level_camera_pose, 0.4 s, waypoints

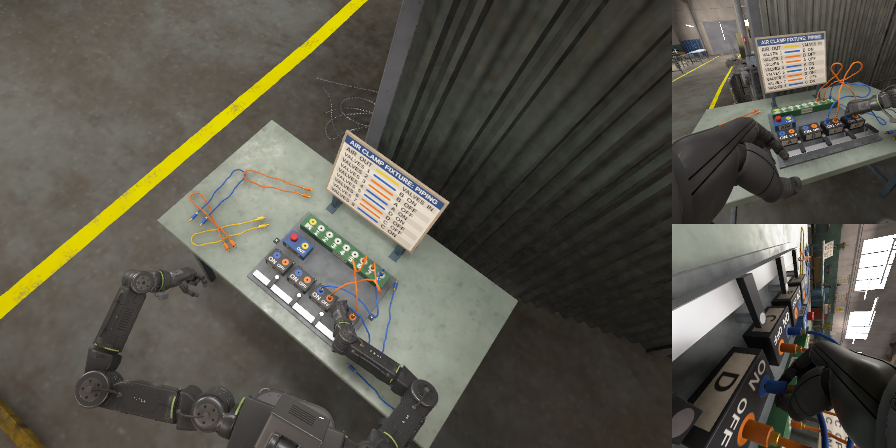R 190 1586 388, 50 74 45, -66 -1 75, 0, tips 8 32 102, 14 49 105, 5 36 55, -8 34 48, -19 35 45. L -300 1370 383, 48 82 -32, -55 0 -83, 14, tips 12 -21 104, 13 -58 105, 5 -36 62, -9 -34 55, -18 -33 50. Base. Camera 1652, 9 90 42, 100 -10 0
R547897347550574545434499575000t500500500i500500500m500500500r500500500l500500500 L425843346548582468445500417014t500500500i500500500m500500500r500500500l500500500 B500500500

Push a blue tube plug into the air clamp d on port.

R546897345550575543434501575017t505487502i499510500m500500507r500499508l501498505 Lm500501499r500500499
